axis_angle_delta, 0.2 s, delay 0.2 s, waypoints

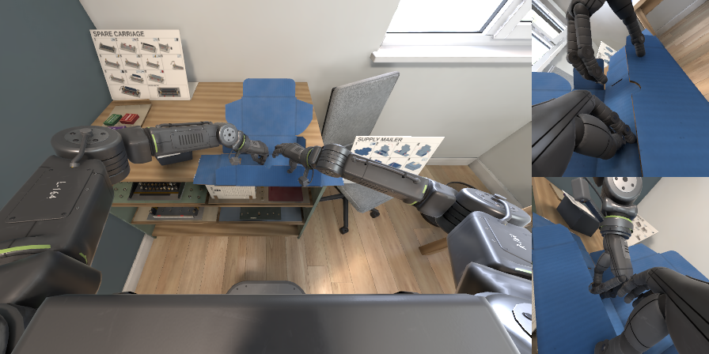R 523 -59 863, 26 23 -94, 68 64 35, 61, tips 13 3 104, 18 77 105, 4 76 105, -11 77 102, -23 76 91. L 564 15 813, 3 -9 -100, -30 95 -10, 0, tips 12 -44 100, 20 -36 103, 2 -41 104, -10 -42 102, -23 -44 92. Base. Head 0 54. Camera 124 -1 1339, 58 0 -81, 0 -100 0

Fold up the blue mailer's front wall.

right position: -3.5 0.0 1.7; rotation: -0.83 -0.18 -0.53 0.3; gripper: 5.6; thumb: -0.4 0.5 0.0; ring: 0.0 0.0 0.0; little: 0.0 0.2 0.0
left position: -0.2 0.2 -0.6; rotation: 0.38 0.45 0.81 0.5; thumb: -0.1 0.5 0.1; index: -0.1 -0.5 0.2; middle: 0.1 0.0 0.2; ring: 0.0 -0.1 0.0; little: 0.0 -0.1 0.0
base: 0.0 0.0 0.0
head: 0.0 -0.1
